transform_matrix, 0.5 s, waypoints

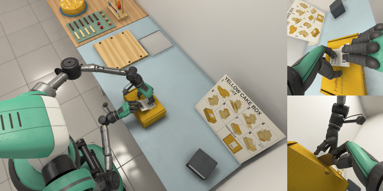R 534 54 878, 88 -27 -40, 41 -1 91, 0, tips 14 41 124, 23 52 124, 6 52 126, -10 43 56, -22 42 51. L 588 79 858, -5 10 -99, -48 87 11, 53, tips 15 -13 124, 22 -81 125, 6 -81 125, -10 -40 66, -22 -39 60. Base. Camera 263 -405 1965, 27 40 -88, 83 -56 -1
right matrix: 0.249 0.411 0.877 0.534 0.964 -0.013 -0.267 0.054 -0.098 0.911 -0.400 0.878; gripper: 0.000; thumb: 0.014 0.041 0.124; index: 0.023 0.052 0.124; middle: 0.006 0.052 0.126; ring: -0.010 0.043 0.056; little: -0.022 0.042 0.051
left matrix: -0.878 -0.476 -0.046 0.588 -0.478 0.873 0.101 0.079 -0.008 0.110 -0.994 0.858; gripper: 0.053; thumb: 0.015 -0.013 0.124; index: 0.022 -0.081 0.125; middle: 0.006 -0.081 0.125; ring: -0.010 -0.040 0.066; little: -0.022 -0.039 0.060
base: 0.000 0.000 0.000

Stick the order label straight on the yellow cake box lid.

right matrix: 0.249 0.412 0.876 0.537 0.964 -0.015 -0.267 0.054 -0.097 0.911 -0.401 0.878; thumb: 0.015 0.052 0.119; index: 0.022 0.049 0.123; middle: 0.005 0.043 0.121
left matrix: -0.881 -0.467 -0.067 0.574 -0.472 0.873 0.123 0.082 0.002 0.140 -0.990 0.846; gripper: 0.054; thumb: 0.015 -0.014 0.125; index: 0.026 -0.081 0.126; middle: 0.007 -0.082 0.126; little: -0.021 -0.039 0.060
